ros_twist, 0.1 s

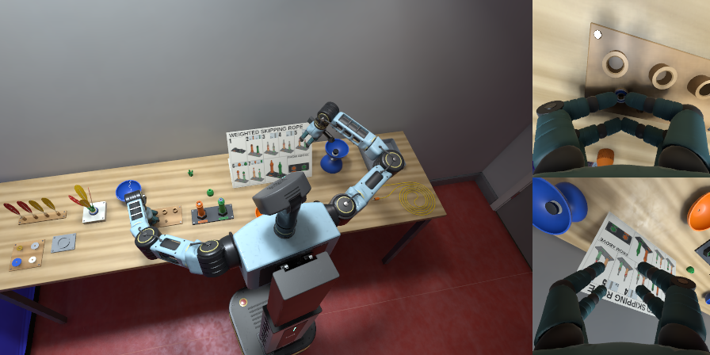R 493 -345 322, 24 10 -97, -39 92 0, 42, tips 19 -29 131, 19 29 131, -19 29 131, -19 -29 131. L 515 452 9, -7 0 -100, 4 -100 0, 7, tips 19 11 108, 19 -12 108, -19 -6 108, -19 6 108. Base. Camera -336 275 1541, 49 -25 -84, -39 -92 4

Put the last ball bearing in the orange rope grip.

right_twist: {linear: {x: 0.000, y: 0.000, z: 0.000}, angular: {x: 0.00, y: 0.00, z: 0.00}}
right_gripper: {position: 0.042}
right_thumb: {thumb_x: 0.000, thumb_y: 0.000, thumb_z: 0.000}
right_index: {index_x: 0.000, index_y: 0.000, index_z: 0.000}
right_middle: {middle_x: 0.000, middle_y: 0.000, middle_z: 0.000}
right_ring: {ring_x: 0.000, ring_y: 0.000, ring_z: 0.000}
left_twist: {linear: {x: -0.039, y: -0.178, z: 0.130}, angular: {x: 0.00, y: 0.00, z: -1.13}}
left_gripper: {position: 0.000}
left_thumb: {thumb_x: 0.000, thumb_y: 0.000, thumb_z: 0.000}
left_index: {index_x: 0.000, index_y: 0.000, index_z: 0.000}
left_middle: {middle_x: 0.000, middle_y: 0.000, middle_z: 0.000}
left_ring: {ring_x: 0.000, ring_y: 0.000, ring_z: 0.000}
cmd_vel: {linear: {x: 0.000, y: 0.000}, angular: {z: 0.00}}
